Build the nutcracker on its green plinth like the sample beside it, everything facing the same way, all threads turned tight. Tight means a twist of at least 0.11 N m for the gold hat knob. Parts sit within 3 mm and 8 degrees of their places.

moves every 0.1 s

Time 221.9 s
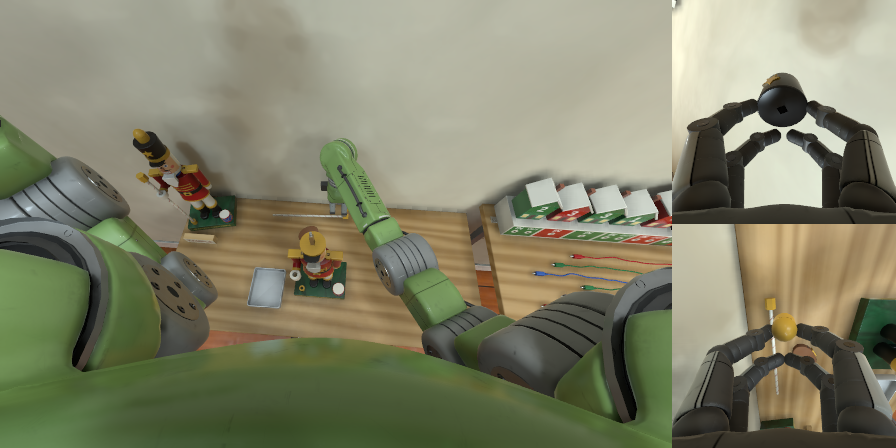C565 R501683355501600500500500400020t518483647i518519647m482507643r482493643e533617284 L449514339566530569425520563052t518532647i518464647m482489642r482511642e414571289

R475440497500487501500
R476439497499488501500t500509497i500487496m500500499r500500499
R476439497499488500500t500508497m500501500r500499500
R476439498499488500500i500488496
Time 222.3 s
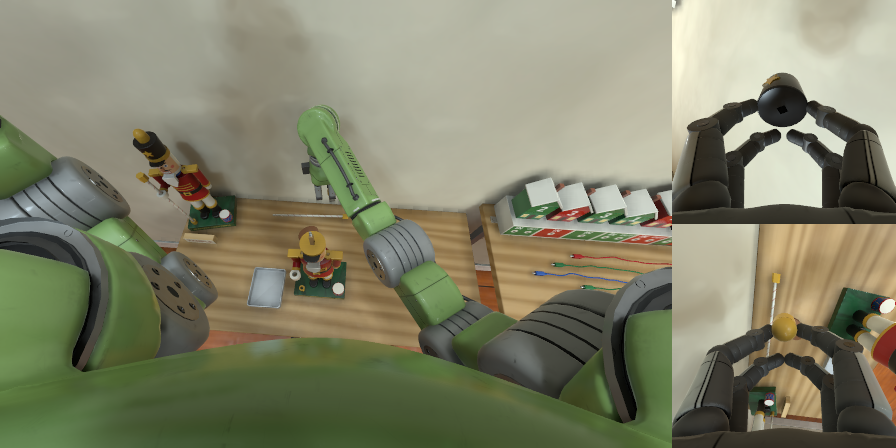C565 R490658354500600500518500402020t518483647i518519647m482508643r482492643e528606286 L449514339566530569425520563052t518532647i518464647m482489642r482511642e414571289

R475440497499488500500t500509497i500486495m500499500r500501500e484468510
R475439497500489500500t500510496i500485494m500498499r500503499e483467512
R476439497500490500500m500497499
R476440497500490500500i500485495m500498499
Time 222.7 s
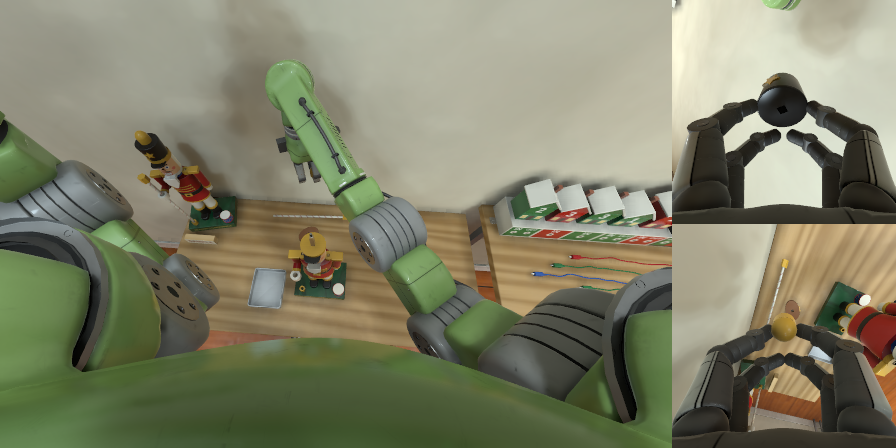C565 R479634353500600501533500406019t518483647i518519646m482507643r482493643e521593289 L449515339566530569425520563052t518532647i518464647m482489642r482511642e414572289

R478444496499491500500
R479447497499492501500
R483457497500494501500
R488469497500495500500
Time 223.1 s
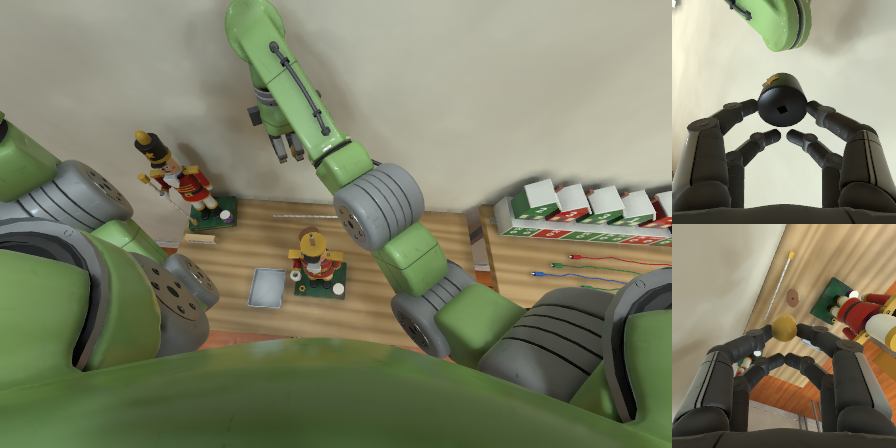C565 R470615352500600500543500410019t518483647i518519647m482507643r482493643e515577292 L449515339566530569425520563052t518532647i518464647m482489642r482511642e414572289

R495483498
R499493498
hold
hold
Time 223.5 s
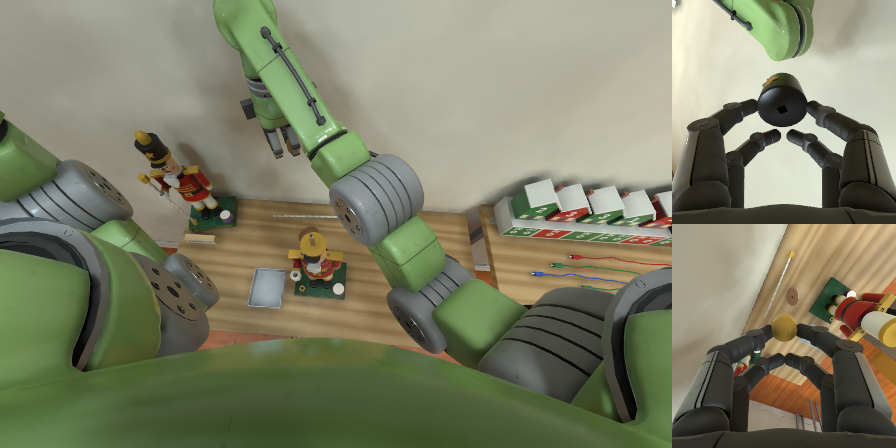C565 R469612352500600500544500410019t518483647i518519647m482507643r482493643e514573293 L449515339566530569425520563052t518532647i518464647m482489642r482511642e414572289

hold
hold
L502499498
R503500498 L503499498
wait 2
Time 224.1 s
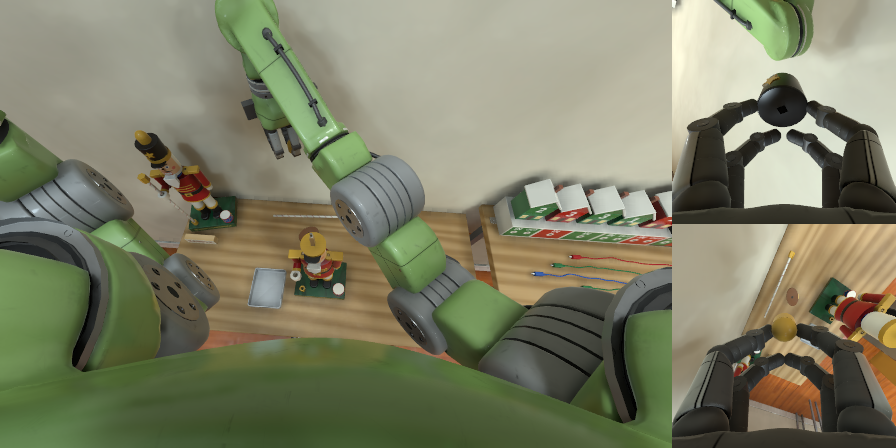C565 R470612352500600500544500410019t518483647i518519647m482507643r482493643e514573292 L450515339566530569425520563052t518532647i518464647m482489642r482511642e415572289

R501499499 L502499498
hold
B498500500
B491500500
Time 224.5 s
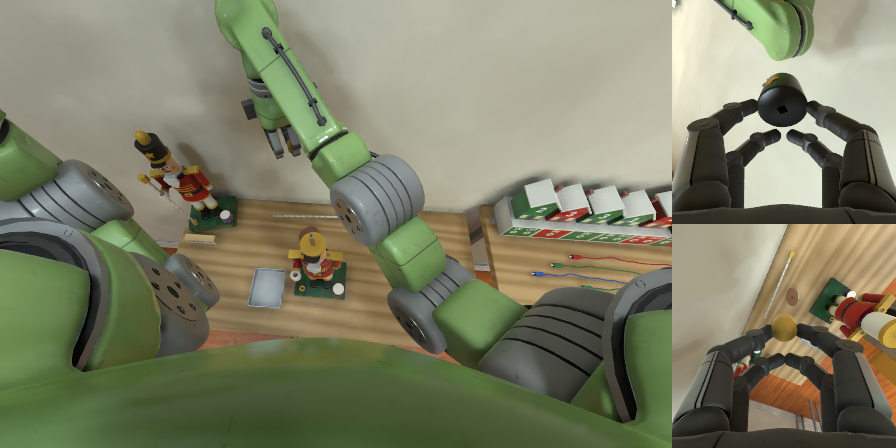C565 R470612352500600500544500410019t518483647i518519647m482507643r482493643e514573292 L450515339566530569425520563052t518532647i518464647m482489642r482511642e414572289

B479500500
B466500500
B455500500
B446500500
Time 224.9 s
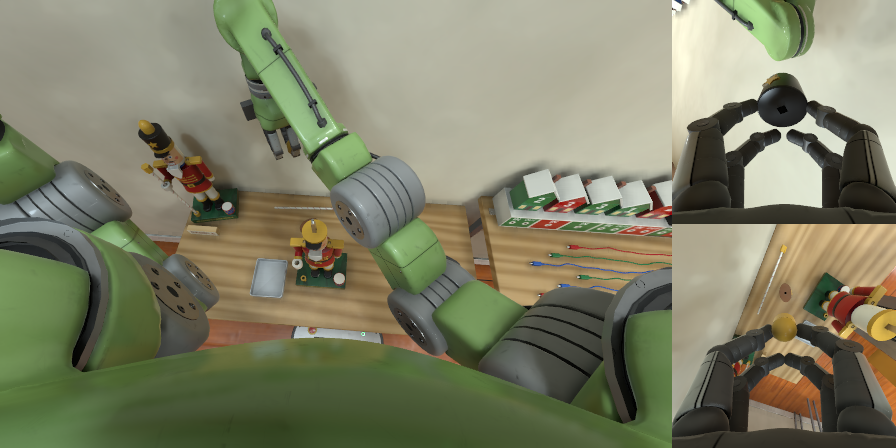C565 R470612350500600499544499410019t518483647i518519647m482507643r482493643e514573289 L450515337566530569425520563052t518532647i518464647m482489642r482511642e414572285

B439500500
B435501500
B433501500
B435500500
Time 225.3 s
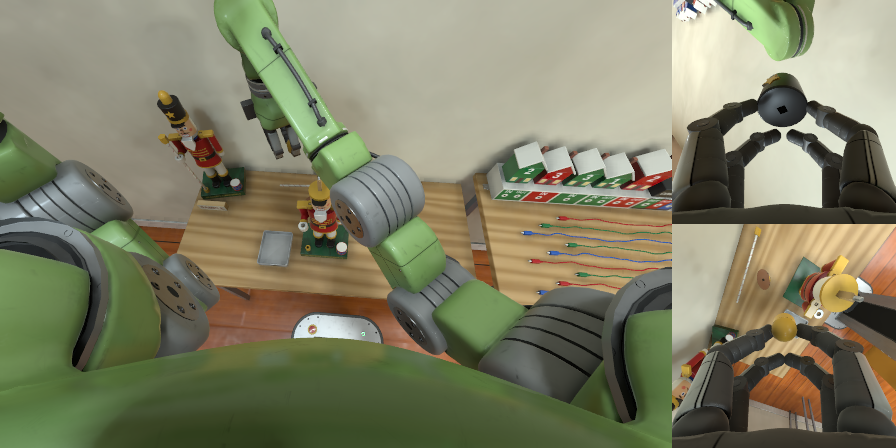C565 R470612352500600500544500410019t518483647i518519647m482507643r482493643e514573293 L450515339566530569425519563052t518532647i518464647m482489642r482511642e414572290

B438500500
B444500500
B452500500
B462500500
